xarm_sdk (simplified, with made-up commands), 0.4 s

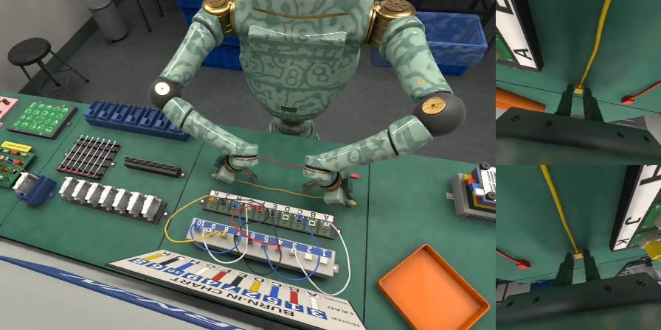R 433 -202 21, 0 -58 -82, 100 0 0, 20. L 432 251 21, 0 58 -81, -100 0 0, 20. Base. Camera 812 88 818, -47 -21 -86, -26 96 -9
right.set_servo_cartesian([433.1, -201.7, 21.0, 179.7, 35.2, 89.7])
right.set_gripper_position(151)
left.set_servo_cartesian([431.9, 251.1, 20.9, -179.8, 35.8, -89.8])
left.set_gripper_position(151)
base.move(0.0, 0.0, 0.0)

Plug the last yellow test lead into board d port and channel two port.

right.set_servo_cartesian([433.4, -201.4, 18.2, 179.5, 35.0, 89.6])
left.set_servo_cartesian([431.4, 250.9, 18.2, -179.8, 35.7, -89.9])
